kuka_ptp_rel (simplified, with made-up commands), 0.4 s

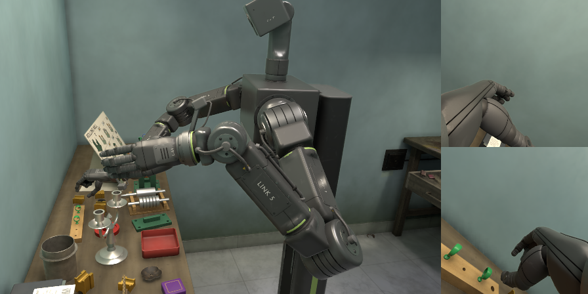R joints 69 31 -109 80 -13 -52 109, 665 -153 96, 54 -8 -84, 84 7 54, 18, tips 13 18 104, 13 61 105, 6 36 62, -8 34 55, -18 33 50. L joints -19 50 54 138 71 -61 86, 421 361 443, 63 -71 -31, -75 -67 1, 81, tips 13 10 103, 18 -89 104, 3 -90 105, -11 -90 102, -24 -88 86. Torso joints 799. Base. Camera 311 1029 689, -10 -94 -33, -100 9 5

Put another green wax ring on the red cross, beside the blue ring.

R: PTP_REL {A1 -1.48, A2 -1.28, A3 0.28, A4 -3.06, A5 -1.42, A6 1.50, A7 0.93}
R: GRIP(17.9)
L: PTP_REL {A1 0.00, A2 0.01, A3 -0.03, A4 -0.05, A5 0.01, A6 0.03, A7 -0.03}
